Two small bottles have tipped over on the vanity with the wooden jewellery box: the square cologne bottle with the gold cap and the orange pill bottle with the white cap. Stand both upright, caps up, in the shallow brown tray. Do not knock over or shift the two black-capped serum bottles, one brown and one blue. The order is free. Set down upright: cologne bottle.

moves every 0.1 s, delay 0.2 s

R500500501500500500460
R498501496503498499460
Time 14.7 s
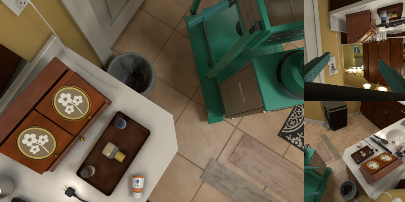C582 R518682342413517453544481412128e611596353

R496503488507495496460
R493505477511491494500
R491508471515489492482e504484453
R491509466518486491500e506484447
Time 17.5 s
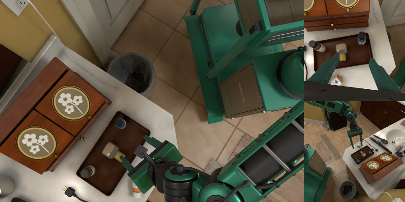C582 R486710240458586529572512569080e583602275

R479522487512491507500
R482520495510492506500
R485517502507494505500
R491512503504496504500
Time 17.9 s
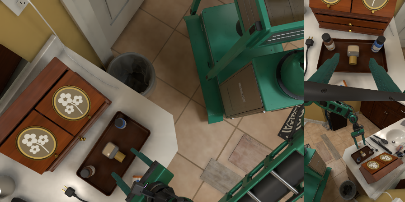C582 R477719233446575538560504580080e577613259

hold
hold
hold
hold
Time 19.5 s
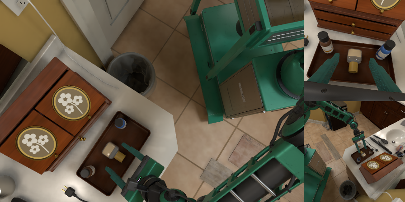C582 R470731238442571539556501583080e571618257

R491515507
R493512507500500499500
R494509505
R496506503500499500460
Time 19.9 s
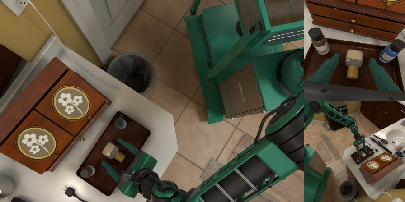C582 R466738241442572539555500583080e566622257

R497504502500499500460
R498501502500500500460
R499500502500500500460
R500499501500500500490
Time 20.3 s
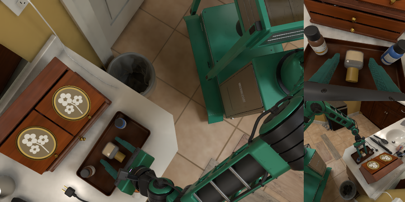C582 R465740242442572539555500584047e565624257

hold
hold
hold
hold
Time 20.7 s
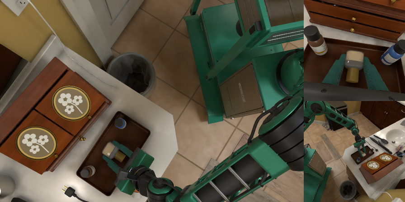C582 R465740242442572539555500584046e565624257

hold
R500487501
R500476501500499500500
R500476501505493497500
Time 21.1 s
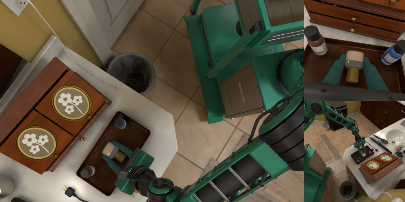C582 R465738242442572539555500584046e566623257

R500482501510487494500
R500487501513483492500
R499492501515481491500
R499494500516479490500
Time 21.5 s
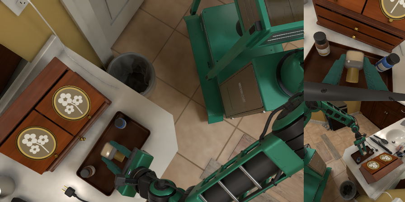C582 R465730242441571537535481592046e570618259

R499494499516479490500
R499494500516480491500
R500495499517479491500e503504490
R500495499516479491500e503504491
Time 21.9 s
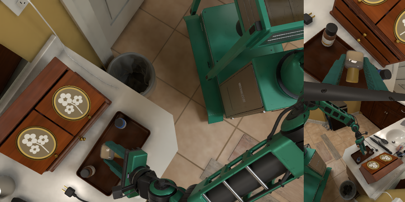C582 R465728241440571536505458591046e573617257

R499495500516480491500
R499495498516480491500
R498495497516479491500
R499496497516479491500
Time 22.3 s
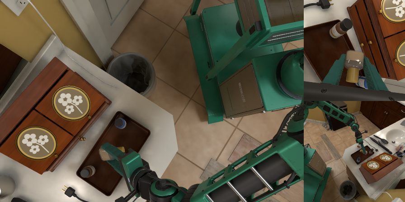C582 R464726240439571534467437570046e575616257

R499497497516480492500
R499498496517480492500
R498498496517480492500
R498499497516479492500
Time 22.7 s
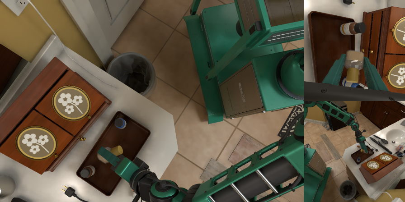C582 R464725238438571533443430543046e578615255

R499500496516479492500
R498502497517479492500
R499502496517480492500
R499502497517480492500e501509487
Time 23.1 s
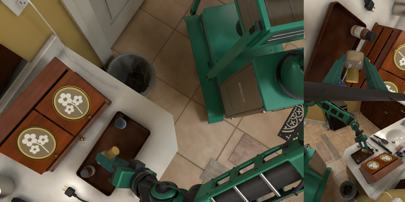C582 R463725236437571531426432503046e579616252

R499503498517479492500
R499504499517480493500
R499504498517480493500
R499504499517479493500
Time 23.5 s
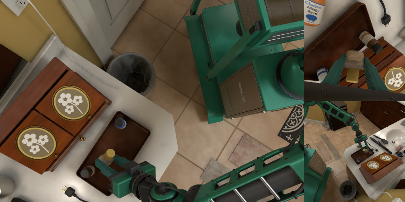C582 R463727235436571530424446463046e580617250

R499503499517480493500
R499503499517480493500
R500505500517480493500
R500504501516481493500
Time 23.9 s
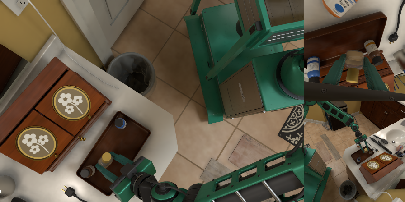C582 R462729234434570528439473426046e582618247

R500504499515483494500
R499504500513485495500
R499506500510488496500
R499511501506493498500
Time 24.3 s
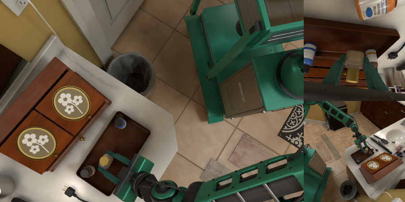C582 R462731233434570527456493410046e583619245

R500515501502497499500e494514488
R500510501e495511491
R500503501e498508491
R500500501500500500500e500507491
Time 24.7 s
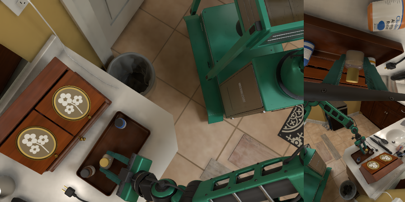C582 R462736233434570526463500407046e581621244

hold
R500499501
R500501501
R500503501
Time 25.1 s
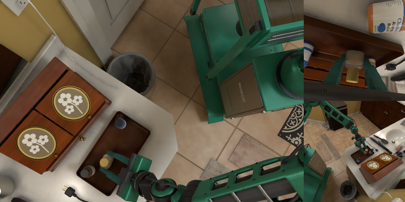C582 R462736233434570526463500407046e581621244

R500504501
R500504501
R500504501
R500503501
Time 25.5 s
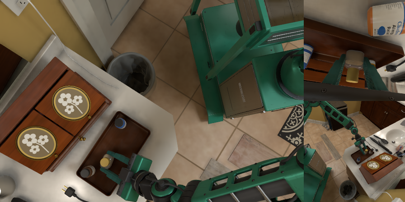C582 R462738233434570527463500407046e580622243

R500503501
R500499501
hold
hold
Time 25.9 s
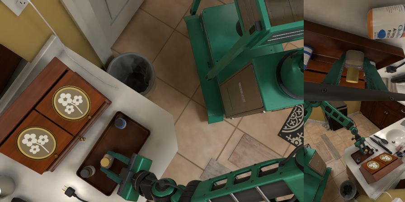C582 R462739233434570527463500407046e580622242

hold
hold
hold
R500499501500500500524
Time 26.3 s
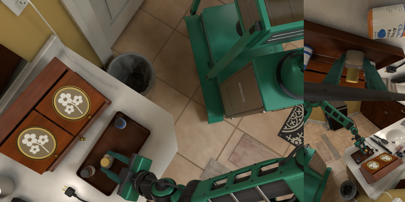C582 R462739233434570527463500407046e580622243

hold
hold
hold
hold
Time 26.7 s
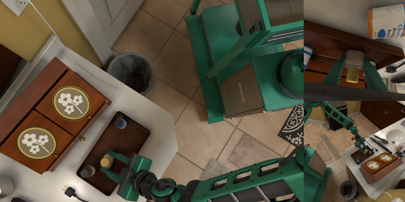C582 R462739233434570527462500407067e580622243

hold
hold
hold
R505489499
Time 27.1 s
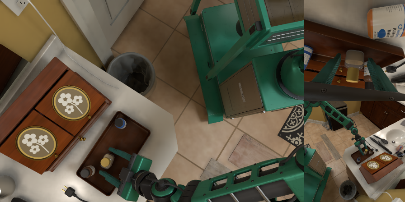C582 R462739233434570527463500407070e580622243

R511477497
R516469495498504499500
R518467494497508497500
R517472492494515495500
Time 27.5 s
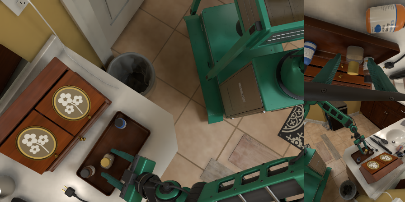C582 R466731232435571527460499408070e585617245

R514483492492523494500
R514490491492527493500
R514492489493527494500
R514494487494527494500
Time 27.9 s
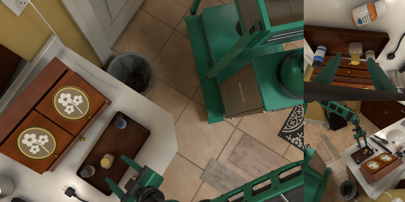C582 R474722227450579537435494425070e586617244

R514496486495527495500
R514497486496528496500
R514498486498528496500
R513499487500525496500
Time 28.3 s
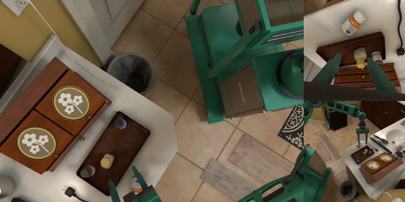C582 R480719221474585546409494458070e580628237

R512500486500523497500
R511500488501521498500e486560471
R509501491502517498500
R509506492502513498500
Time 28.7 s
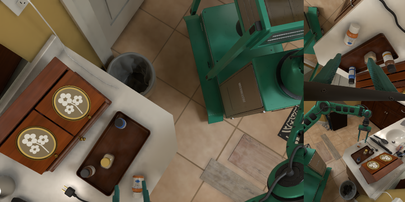C582 R486719213496586551400498496070e573648226

R507507496502509499500
R504506499501505499500
hold
R500500502
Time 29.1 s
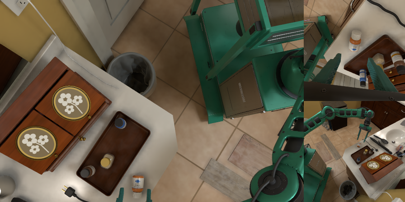C582 R488721211503585553400500507070e570658223

hold
R500501502
R500512504
R501524506
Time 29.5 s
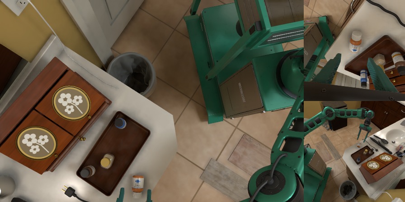C582 R488721211504585553400500507070e570658223

R501529506e499517493
R501529506e498518493
R500527506500499500500e498517494
R500522505e498516495
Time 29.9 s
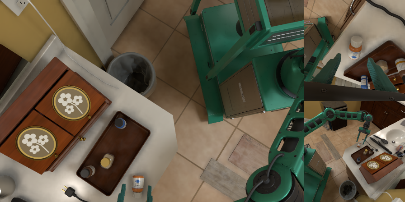C582 R488735213504585553400500507070e569660223

R501516504e499515495
R501511504500500500460
R501506503499500500460
R500503502499500500460
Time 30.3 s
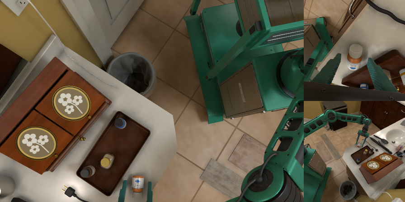C582 R488741214504584553400500507070e567662223

hold
R501500501500500500474
hold
hold
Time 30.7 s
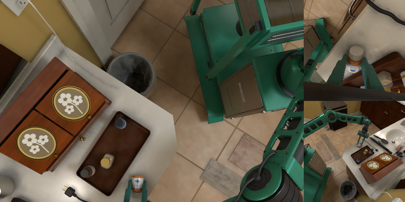C582 R488742214504585553400500507036e567661223

hold
hold
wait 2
R501499502
hold
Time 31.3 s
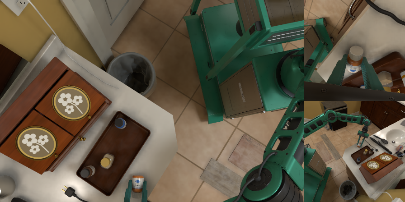C582 R488742214504585553400500507036e567661223

hold
hold
R497488504
R493476507500501501500
R491469510499502504500
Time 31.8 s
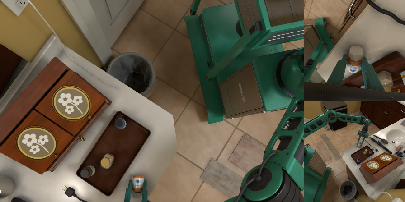C582 R488740215504585553400500507036e567661224

R490469511498504508500
R490477513495507514500
R492490514494509518500
R495495515493511520500e501455531
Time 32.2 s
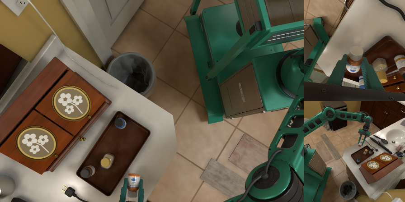C582 R484729218498586551401491512036e568650228

R496496514491512521500e500451540
R496496512489511521500
R495497512487511521500
R495497512485511521500
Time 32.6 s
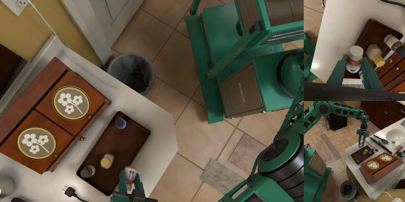C582 R481727224476588541414461533036e568628248

R496497512484512520500
R496498512483512519500
R496498512483511518500
R496499513482511517500
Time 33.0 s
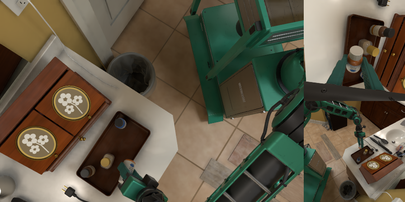C582 R480726229457585530434448554036e570613267

R496499513480510516500
R496500513479510516500
R497500512479509515500
R496501512478509514500
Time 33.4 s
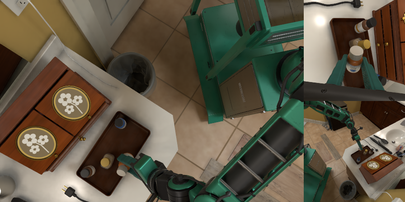C582 R478726234437576513461454580036e574606279

R496502512477508513500e494501508
R497503511478507512500
R498503510479505511500
R498506508482504509500
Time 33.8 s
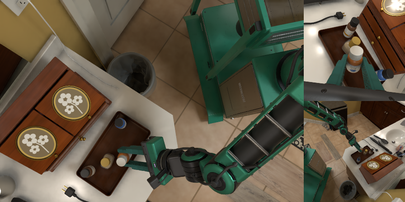C582 R476727239424565500478475594036e574604286

R497510508484503507500
R498514506489502504500
R499517505
R500514503499500501500
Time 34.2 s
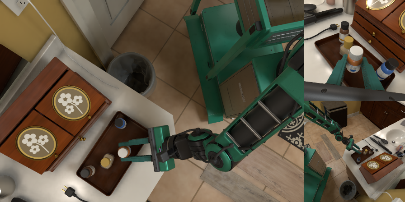C582 R476731242416554489486498599036e569607287

hold
hold
R499499501
hold
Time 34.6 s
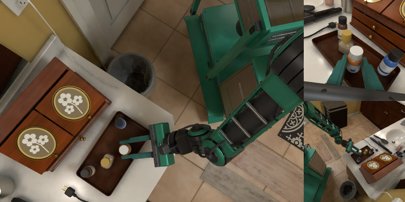C582 R476736242416553488486500599036e566609285

hold
hold
R499499501
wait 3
R499501501
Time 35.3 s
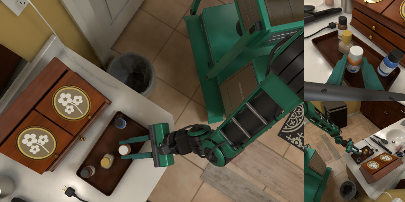C582 R476736242416553488486500599036e566610285

R499503501
R499504502
R500503502
R500503501
R500499501500500500500
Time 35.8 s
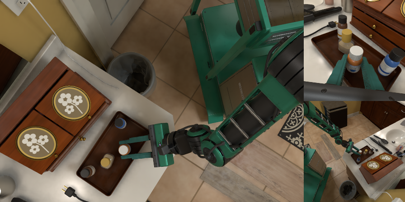C582 R475737242416552488486500599036e565611285

hold
hold
hold
hold
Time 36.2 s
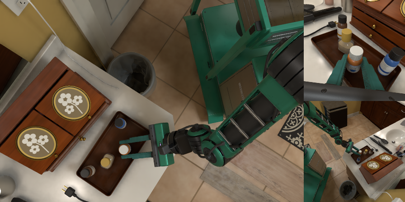C582 R476737242416552488486500599036e565611285

hold
R499499501500500499523
hold
hold
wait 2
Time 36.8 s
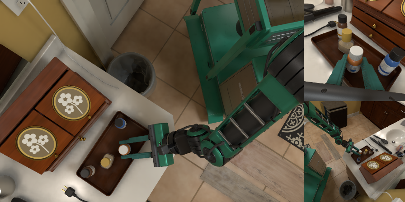C582 R475737242416553488486500599042e565610285

hold
hold
R505493502
R512484503
R518473504
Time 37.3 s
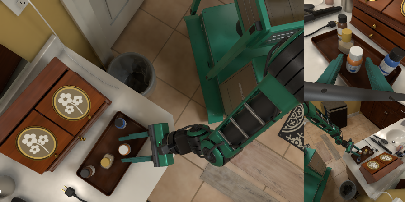C582 R476736242416553489486500599059e566609285

R522464505500500500540
R523459505500500500540
R522460505500500500540
R518464504500500499540
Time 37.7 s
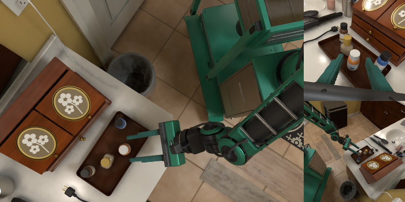C582 R486721244416553488486500599059e583599289

R514467503500500499540
R511472503500500500532
R508478503
R505487503
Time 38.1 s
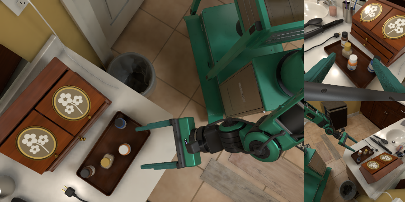C582 R493707244416553488486500599099e600591294

R501495502
hold
R499499501
hold
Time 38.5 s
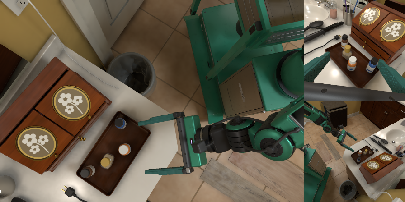C582 R494704245416553488486499599128e604590296

hold
hold
hold
hold
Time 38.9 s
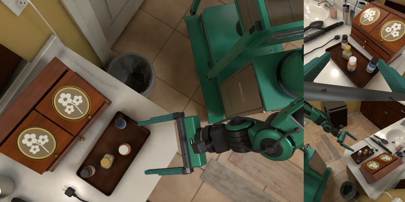C582 R494704245416553488486499599128e604590295

hold
hold
hold
hold
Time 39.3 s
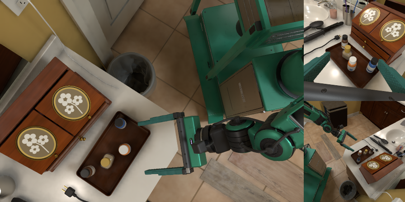C582 R494704245416553488486499599128e604590295

done
